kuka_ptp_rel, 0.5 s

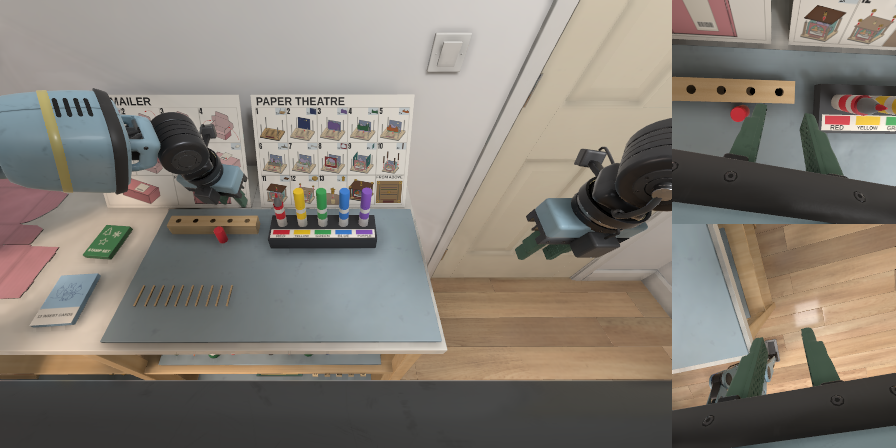R joints 95 73 -77 128 -99 88 -126, 397 -332 1016, 17 0 -99, 0 -100 0, 36. L joints 119 39 -121 94 81 -52 49, 581 232 951, 35 -5 -94, -18 -98 -1, 36. Torso joints 479. Base. Head 0 50. Camera 139 0 1396, 64 0 -77, 0 -100 0

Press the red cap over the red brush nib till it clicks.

R: PTP_REL {A1 0.01, A2 0.11, A3 0.03, A4 0.02, A5 0.04, A6 -0.04, A7 -0.08}
L: PTP_REL {A1 -8.61, A2 6.27, A3 -0.29, A4 -0.13, A5 -14.50, A6 5.71, A7 12.25}
